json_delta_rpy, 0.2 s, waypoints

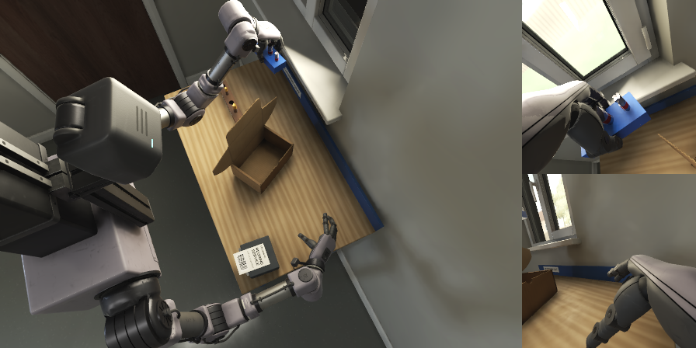R 532 -129 888, 12 79 -60, 93 13 35, 96, tips 15 -12 123, 26 105 124, 5 106 125, -16 106 122, -40 102 103. L 606 415 1174, -1 -1 -100, -98 -17 1, 41, tips 15 -18 124, 23 -75 125, 5 -75 125, -13 -74 122, -34 -73 110. Base. Camera 300 -275 2026, 12 34 -93, 91 -41 -3

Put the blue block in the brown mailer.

{"right": {"position": {"x": 0.1, "y": 0.2, "z": 0.1}, "thumb": {"thumb_x": 0.0, "thumb_y": 0.1, "thumb_z": 0.0}, "index": {"index_x": 0.0, "index_y": -0.1, "index_z": 0.0}, "ring": {"ring_x": 0.0, "ring_y": -0.1, "ring_z": 0.0}}, "left": {"position": {"x": -0.2, "y": 0.4, "z": 1.7}, "rotation": {"roll": 0.1, "pitch": 0.0, "yaw": 0.0}, "grip": 0.28, "thumb": {"thumb_x": 3.5, "thumb_y": -45.9, "thumb_z": -18.9}, "index": {"index_x": -2.0, "index_y": 25.9, "index_z": -7.8}, "middle": {"middle_x": 0.0, "middle_y": 14.1, "middle_z": -4.2}, "ring": {"ring_x": 0.0, "ring_y": 5.2, "ring_z": -0.9}, "little": {"little_x": 0.0, "little_y": 2.5, "little_z": 0.0}}, "base": {"forward": -21.4, "left": -54.6, "turn_left": 0.1}}
